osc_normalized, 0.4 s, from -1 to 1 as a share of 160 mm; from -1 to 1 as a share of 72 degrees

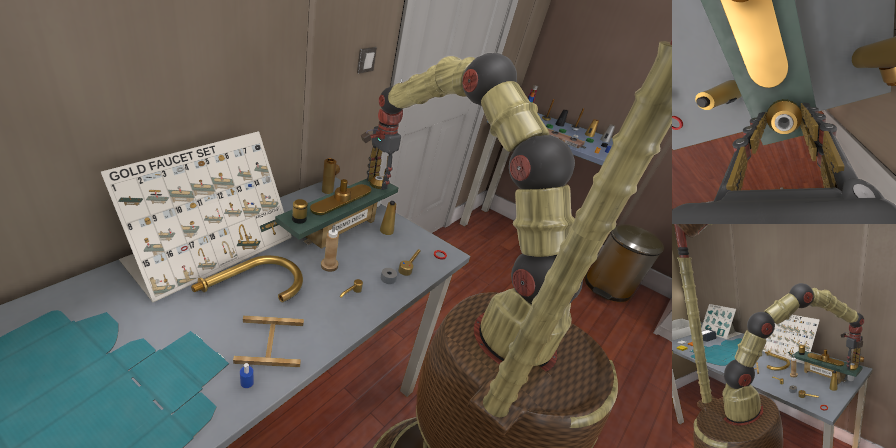R 687 -237 127, 0 0 -100, 98 -20 0, 55. Base. Camera -116 774 818, 57 -59 -57, -67 -74 9

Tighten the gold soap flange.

[0.004, 0.003, 0.001, -0.001, -0.002, -0.274, 0.25, 0.000, 0.000, 0.000]
